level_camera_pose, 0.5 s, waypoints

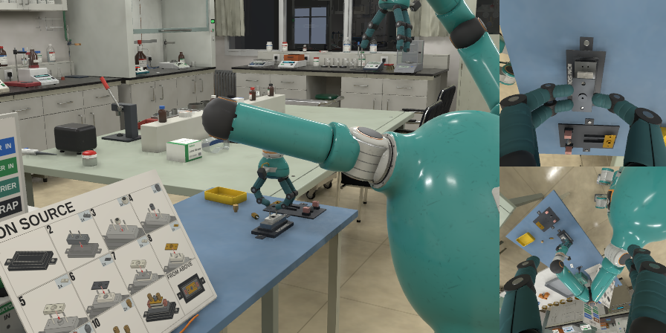R 342 60 1516, -23 97 -12, 48 1 -88, 126, tips 0 -75 146, 12 74 147, -12 74 147. L 61 502 1527, 0 100 0, -86 0 51, 24, tips 0 21 129, 12 -20 130, -12 -20 131. Base. Camera 567, 0 24 97, 100 1 0
R585515629477597488548501412126t500500500i500500500m500500500 L515625632500600500414500551024t500500500i500500500m500500500 B500500500

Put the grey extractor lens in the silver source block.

R586515629 L515627632499600500414500551010t500493496i500506498m500506498
